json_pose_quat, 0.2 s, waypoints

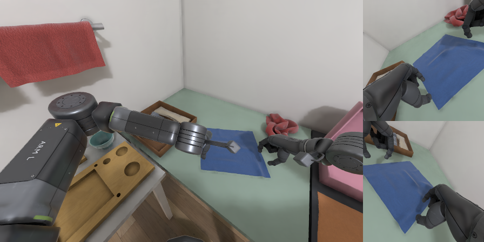R 489 -238 835, 3 12 -99, 90 43 8, 23, tips 15 21 124, 16 74 125, 7 44 74, -10 40 66, -21 39 59. L 471 -7 836, 1 -9 -100, -99 15 -2, 23, tips 15 -20 124, 15 -74 126, 7 -43 75, -10 -41 66, -22 -39 59. Base. Head 12 32. Camera 171 16 1261, 73 17 -66, 20 -98 -4
{"right": {"position": [0.489, -0.238, 0.835], "rotation": [0.018, -0.530, -0.846, -0.058], "gripper": 0.023, "thumb": [0.015, 0.021, 0.124], "index": [0.016, 0.074, 0.125], "middle": [0.007, 0.044, 0.074], "ring": [-0.010, 0.040, 0.066], "little": [-0.021, 0.039, 0.059]}, "left": {"position": [0.471, -0.007, 0.836], "rotation": [0.026, 0.650, -0.759, 0.035], "gripper": 0.023, "thumb": [0.015, -0.020, 0.124], "index": [0.015, -0.074, 0.126], "middle": [0.007, -0.043, 0.075], "ring": [-0.010, -0.041, 0.066], "little": [-0.022, -0.039, 0.059]}, "base": [0.000, 0.000, 0.000], "head": [0.202, 0.550]}

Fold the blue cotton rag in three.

{"right": {"position": [0.504, -0.238, 0.831], "rotation": [0.038, -0.629, -0.775, -0.060], "gripper": 0.024, "index": [0.015, 0.075, 0.125], "ring": [-0.010, 0.040, 0.065], "little": [-0.021, 0.040, 0.058]}, "left": {"position": [0.488, -0.011, 0.832], "rotation": [0.038, 0.699, -0.712, 0.046], "index": [0.014, -0.075, 0.126], "little": [-0.021, -0.040, 0.059]}, "head": [0.198, 0.547]}
